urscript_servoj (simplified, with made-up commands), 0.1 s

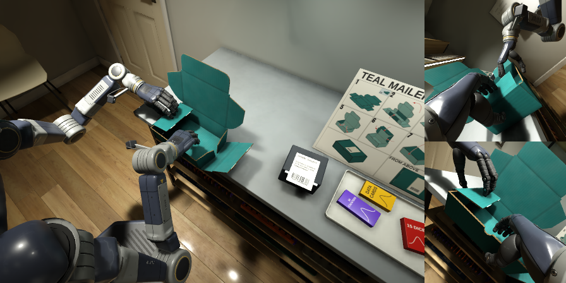R joints 27 31 -56 119 11 -85 23, 481 -56 859, 25 8 -97, 92 30 26, 54, tips 15 13 124, 21 80 125, 4 84 125, -13 83 122, -27 84 110. L joints 38 47 -43 79 99 -80 -71, 532 87 897, 21 -56 -80, -1 82 -58, 57, tips 15 -11 124, 21 -83 125, 4 -83 125, -12 -84 121, -28 -86 109. Torso joints 460. Base. Camera 234 -447 1505, 42 42 -80, 68 -73 -3
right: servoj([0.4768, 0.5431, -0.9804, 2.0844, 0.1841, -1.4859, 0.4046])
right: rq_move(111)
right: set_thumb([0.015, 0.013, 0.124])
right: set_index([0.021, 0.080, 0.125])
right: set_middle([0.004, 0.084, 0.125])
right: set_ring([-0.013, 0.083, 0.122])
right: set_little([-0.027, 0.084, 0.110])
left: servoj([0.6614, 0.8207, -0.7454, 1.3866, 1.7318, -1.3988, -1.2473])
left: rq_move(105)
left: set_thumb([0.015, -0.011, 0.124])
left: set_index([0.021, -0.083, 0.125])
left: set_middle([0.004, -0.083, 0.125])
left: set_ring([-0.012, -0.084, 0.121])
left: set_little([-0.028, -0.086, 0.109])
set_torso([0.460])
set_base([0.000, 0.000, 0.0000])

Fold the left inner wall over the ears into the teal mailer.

right: servoj([0.5094, 0.4697, -1.0129, 2.0255, 0.1442, -1.3857, 0.3652])
right: rq_move(110)
right: set_thumb([0.015, 0.012, 0.124])
right: set_index([0.021, 0.082, 0.125])
right: set_middle([0.004, 0.083, 0.125])
right: set_little([-0.027, 0.086, 0.109])
left: servoj([0.6607, 0.8215, -0.7461, 1.3870, 1.7303, -1.3989, -1.2473])
left: set_middle([0.004, -0.082, 0.125])
set_base([0.000, 0.000, 0.0002])
